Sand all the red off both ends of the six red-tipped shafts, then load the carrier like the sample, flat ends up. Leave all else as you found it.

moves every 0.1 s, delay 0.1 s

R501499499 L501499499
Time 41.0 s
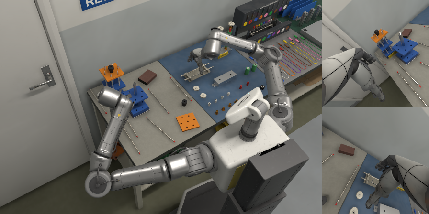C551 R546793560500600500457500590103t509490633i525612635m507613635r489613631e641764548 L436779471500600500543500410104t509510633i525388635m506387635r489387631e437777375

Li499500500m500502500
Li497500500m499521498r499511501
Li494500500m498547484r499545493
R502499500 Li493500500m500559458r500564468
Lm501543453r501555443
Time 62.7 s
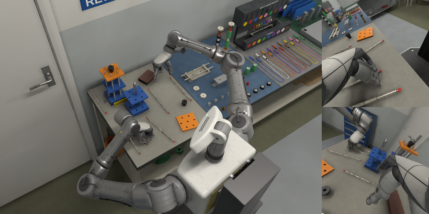C551 R498806552511598482414500449060t510498634i516603636m506547581r490543571e590764535 L478840462501597475419487443000t518457623i519439623m507452568r489454561e420821390

R463531505501506500500t502509497i500490496 Lt500501500
R466532503t502510494i500490493 L500499499t499503500i499496500
R477534498501496501500t503510491i500491491e470518498 L500495499500499500500t499508500i499494500m500501503r500501503
R489536493501490501500t503510490i500491491e477519497 L500490499m500501507r500502506
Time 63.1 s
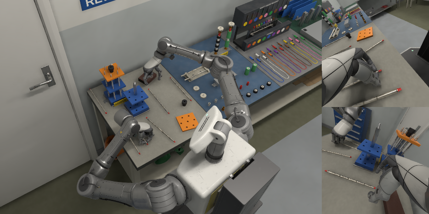C551 R484819554510598481411501454040t513511630i517589631m506547581r490543571e577771535 L477840462501597475419486443000t518460623i519436623m507452568r489454561e420821390

R498534493501491501500t502510493i500491494e485518498 L500486498t500504500i500498501m500502508r501503507
R500530495501495500500t502509497i501490497 L500485499500500501500i500501501m500501508r500502507
R501518498500498500500t501507499i501490499 L500489499i500502500m500500505
Ri501490500 Lr500500503
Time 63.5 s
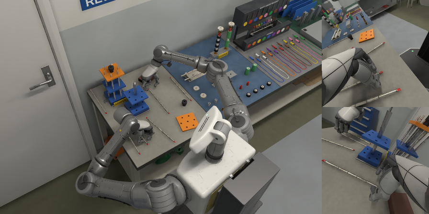C551 R483833552512598483416501445022t515523622i517577624m506547581r490543571e572778534 L477835462501597475420486442005t517465623i518433624m507454577r489457569e419819391

Rt500503500i500495500 Lm500499502
R500499498501500500500t500503500i500496500
Lr500500501
Rt500504500
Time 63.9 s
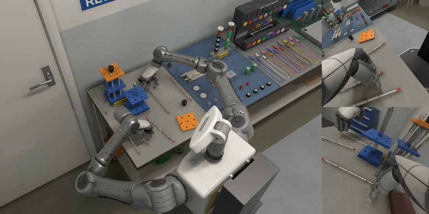C551 R483833552512598483417500445015t516527622i518571624m507547580r490543571e571779534 L477835462501597475420486442005t517465623i518434624m507453580r489457571e419818392

Rt501504500
Rt501504500i500499500
Rt500503499i501495498m500500499
Rt500501500i500499500m500501500
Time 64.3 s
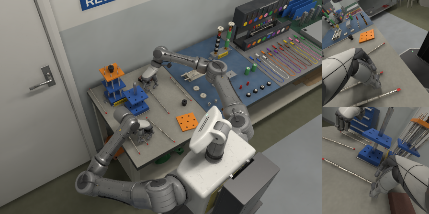C551 R483833552512598483417500445010t517532622i518570624m507547580r490543571e571779534 L477835462501597475420486442005t517465623i518434624m507453580r489457571e419818392

Rt500503500i500497499
Rt501507499i501494498m500500497r500500497
Rt500501500i500499500m500500501r500501500
Ri500502501m500500501
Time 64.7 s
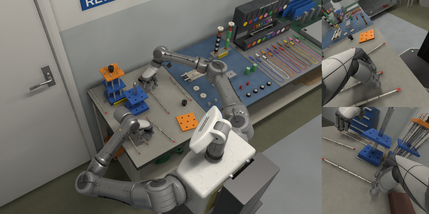C551 R483833552512598483417500445003t517536621i519565622m507547578r490543570e571779534 L477835462501597475420486442005t517465623i518434624m507453580r489457571e419818392

Rt499496501r500500502
R501501499
R501510498
R501518498
